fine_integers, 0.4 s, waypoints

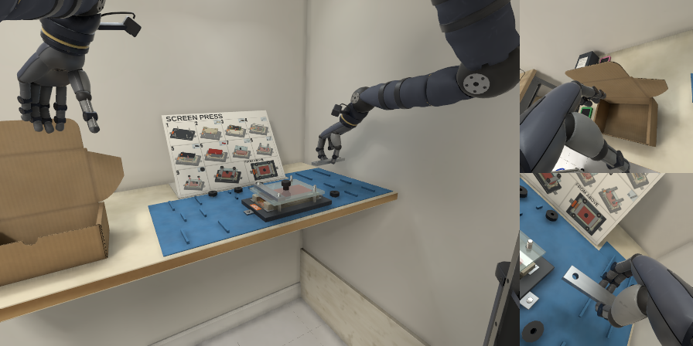R 248 -567 101, 0 0 -100, 89 -46 0, 19, tips 14 31 124, 24 66 124, 6 65 125, -10 43 56, -22 42 51. L 594 30 267, 0 0 -100, -100 0 0, 96, tips 15 12 123, 21 -106 124, 4 -106 125, -13 -107 122, -28 -104 102. Camera 82 308 301, 43 -86 -27, -90 -44 -3
24849,-56685,10129,26814,16284,-34,1893,1407,3150,12388,2358,6600,12412,606,6486,12508,-1030,4309,5606,-2205,4196,5051,59410,3019,26706,-22218,22205,15,9600,1503,1196,12310,2111,-10563,12425,395,-10616,12531,-1256,-10692,12153,-2814,-10436,10223

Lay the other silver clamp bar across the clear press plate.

26331,-52066,10294,22539,21852,46,414,1360,4786,11865,2294,6114,12268,556,5152,11941,-1064,4252,5591,-2165,4198,5039,59477,3019,26715,-22226,22197,13,9600,1501,1195,12310,2112,-10563,12425,394,-10616,12531,-1257,-10692,12153,-2815,-10436,10223
